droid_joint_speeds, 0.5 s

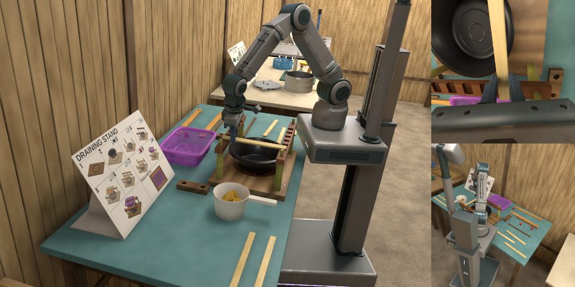R joints -21 34 15 101 -19 56 63, 484 236 184, -6 -19 -98, 28 94 -20, 19. Torso joints 533. Base. Camera 552 1534 771, 0 -90 -43, -100 -2 4

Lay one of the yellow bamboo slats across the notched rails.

[0.18, -0.07, 0.09, 0.20, 0.13, -0.39, -0.15, 0.91, 0.000, 0.000, 0.000, 0.000]
